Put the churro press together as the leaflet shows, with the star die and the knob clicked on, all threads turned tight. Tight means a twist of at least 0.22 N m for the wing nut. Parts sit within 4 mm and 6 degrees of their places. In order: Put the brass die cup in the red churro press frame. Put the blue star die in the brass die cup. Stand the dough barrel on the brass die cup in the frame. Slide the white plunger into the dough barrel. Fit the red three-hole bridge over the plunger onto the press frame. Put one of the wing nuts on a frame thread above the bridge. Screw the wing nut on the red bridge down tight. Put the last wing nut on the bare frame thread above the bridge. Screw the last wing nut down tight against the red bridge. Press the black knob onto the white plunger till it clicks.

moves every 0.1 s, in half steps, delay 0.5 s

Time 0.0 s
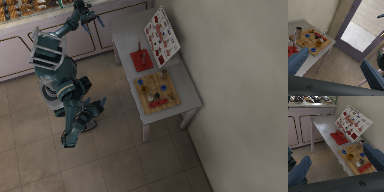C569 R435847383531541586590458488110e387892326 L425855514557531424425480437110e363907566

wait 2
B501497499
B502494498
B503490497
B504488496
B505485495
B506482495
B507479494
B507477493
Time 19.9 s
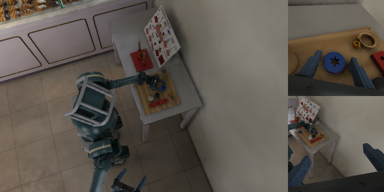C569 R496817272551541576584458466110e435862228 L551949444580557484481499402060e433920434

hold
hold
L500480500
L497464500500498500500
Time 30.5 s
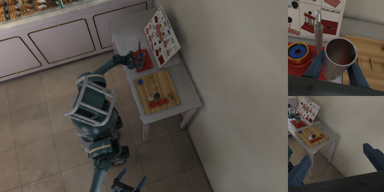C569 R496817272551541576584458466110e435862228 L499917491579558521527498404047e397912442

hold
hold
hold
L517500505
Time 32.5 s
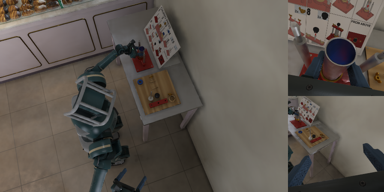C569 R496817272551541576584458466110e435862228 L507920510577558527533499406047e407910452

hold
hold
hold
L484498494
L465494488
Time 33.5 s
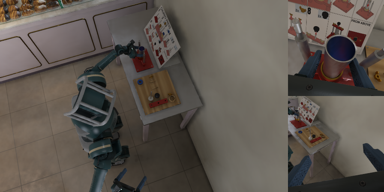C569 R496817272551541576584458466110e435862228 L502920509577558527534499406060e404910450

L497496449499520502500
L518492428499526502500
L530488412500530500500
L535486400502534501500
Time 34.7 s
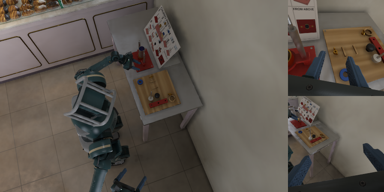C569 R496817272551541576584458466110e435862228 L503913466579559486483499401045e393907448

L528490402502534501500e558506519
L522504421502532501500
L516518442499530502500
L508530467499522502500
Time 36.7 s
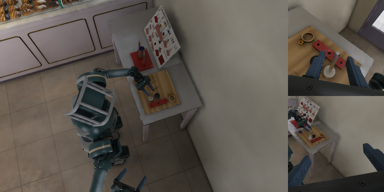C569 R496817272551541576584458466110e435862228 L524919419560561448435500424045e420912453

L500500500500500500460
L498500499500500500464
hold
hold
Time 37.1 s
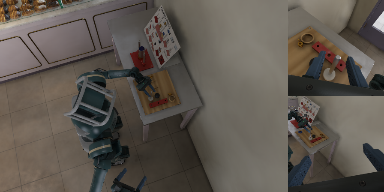C569 R496817272551541576584458466110e435862228 L525919419560561448434500424040e421912453

hold
hold
hold
hold
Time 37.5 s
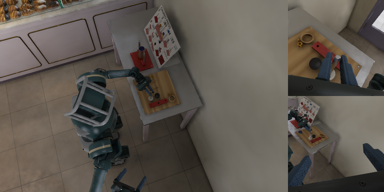C569 R496817272551541576584458466110e435862228 L525919418560561448434500424010e421912453

L500482500500498500500
L500464503e511498502
L498456514500492500500
L492460530500484500500
L484458558500474500500
L477454578500470500500
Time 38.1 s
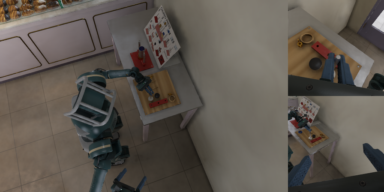C569 R496817272551541576584458466110e435862228 L525918418560561448435499424009e421912453

L473450591500466500500
L472448595500464500500e470486513
L471448597500462500500
L471448597500464500500
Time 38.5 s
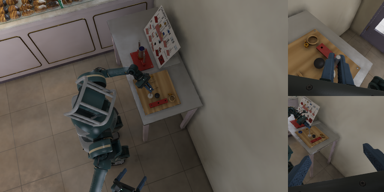C569 R496817272551541576584458466110e435862228 L523909425565561455444499417009e420910455

L472448598500464500500
L471448597500464500500
L471448597501462498500
L469448598501462498500
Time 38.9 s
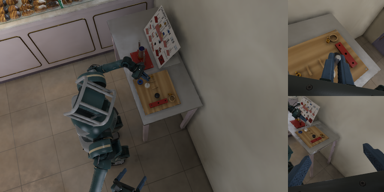C569 R496817272551541576584458466110e435862228 L517899445575561473467499406009e413907458

L468448600500462500500e504484520
L467446599500464500500
L469450593500464500500
L472452587500466500500
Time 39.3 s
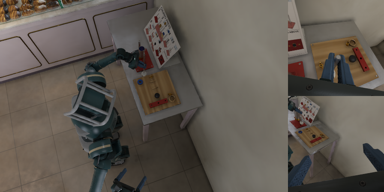C569 R496817272551541576584458466110e435862228 L510888466579561494493498400009e410903462

L477464568500474500500
L483474546501482498500
L493488523
hold
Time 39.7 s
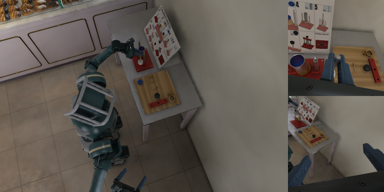C569 R496817272551541576584458466110e435862228 L503877487578561515520498402009e410899467

L500500500
hold
L502500501
L510502516
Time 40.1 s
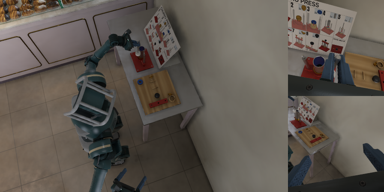C569 R496817272551541576584458466110e435862228 L499872497575561525534498406009e411895471

L518502534
L527504548
L530506553
L524508545
L515510529
L507512514502500501500
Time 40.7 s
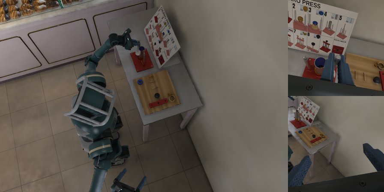C569 R496817272551541576584458466110e435862228 L500872500575561525533498406009e412894472

L503516505
L500522500
L500532500
L500550500499498502500
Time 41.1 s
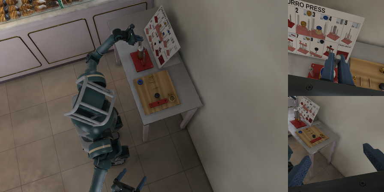C569 R496817272551541576584458466110e435862228 L506874510575561525533498406009e414891474

L502568501
L500578500
L500578500e491536465
L500576500
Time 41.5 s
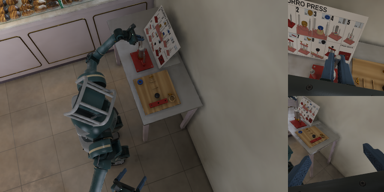C569 R496817272551541576584458466110e435862228 L506877511575561525533498406009e413893473

L500568500
L500558500497500503500
L500548500
L500542500
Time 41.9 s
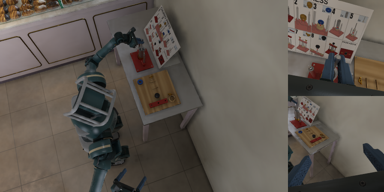C569 R496817272551541576584458466110e435862228 L506889510575561526534499406009e411899467

L500536500
L500534500
hold
hold
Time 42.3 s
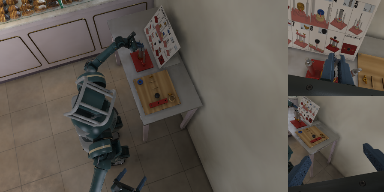C569 R496817272551541576584458466110e435862228 L506900510575561526534498406009e409903462

L500520500
L500508500
L500504500
L501504498499502504531
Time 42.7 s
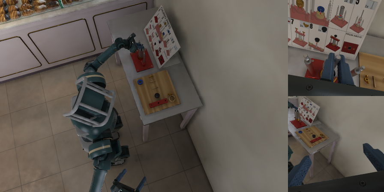C569 R496817271551540576584458466110e435862228 L506901510575561526534499406009e409904462

hold
hold
hold
hold
hold
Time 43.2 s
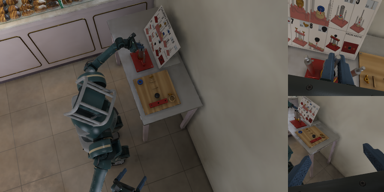C569 R496817272551541576584458466110e435862228 L506902510575562526533498406011e409903462

hold
hold
L481498494
L465494488
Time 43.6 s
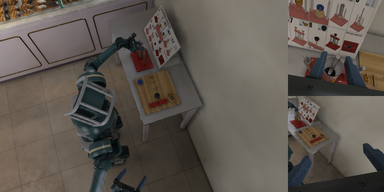C569 R496817272551541576584458466110e435862228 L507902510574562525533498406040e409903463

L452492482
L453494478499500502504
L471504466499500504500
L496514454498500506500
L517526435498500509500e506516481
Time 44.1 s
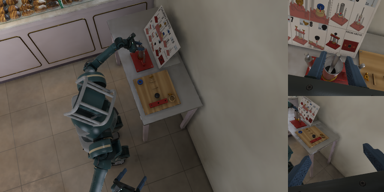C569 R496817272551541576584458466110e435862228 L502901509574562525533499406040e406903461

L530536420496500510500
L538538411495500512500
L541538408495500512500
L538540408495500512500
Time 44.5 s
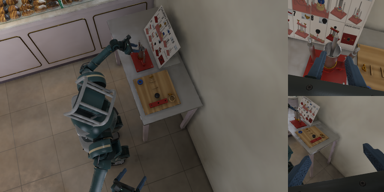C569 R496817272551541576584458466110e435862228 L497902502572564525533498406040e401905457

L538540408495500512500
L539540407497500513500e547524480
L539538407497500513500e554524475
L539540407495500512500e555524471
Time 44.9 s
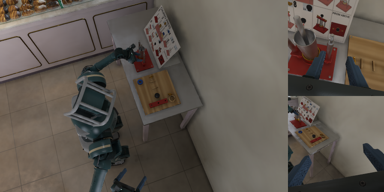C569 R496817272551541576584458466110e435862228 L504909484567571523534499406044e405908454

L540540410495500512500e553516482
L539540407494500513500e553496512
L539538407494502513500e557476542
L538540408494500513500e564468548
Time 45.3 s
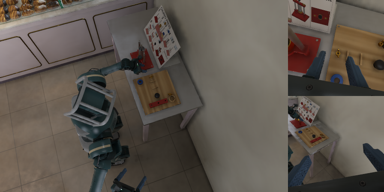C569 R496817272551541576584458466110e435862228 L513917464560577521534499406044e415913450

L535542411495500512500e574474531
L537540410495500512500e578482508
L537540407495500512500e581490486
L537536410495500512500e578490478
